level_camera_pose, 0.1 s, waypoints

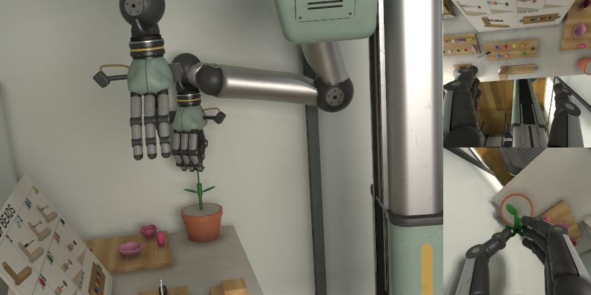R -99 395 1521, 0 100 -2, -44 -2 -90, 18, tips 0 -19 145, 23 15 146, 0 17 147, -23 15 146. L -133 236 1094, 0 100 0, 3 0 100, 126, tips 0 76 145, 23 -74 147, 0 -74 147, -23 -74 147. Base. Camera 589, -2 23 97, 100 8 0
R475599630500600498456498410018t500500500i500500500m500500500r500500500 L467559523500600500503500600126t500500500i500500500m500500500r500500500 B500500500

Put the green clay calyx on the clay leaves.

R475603630499600498456498410005t500503499i500501500m500495499r500501500
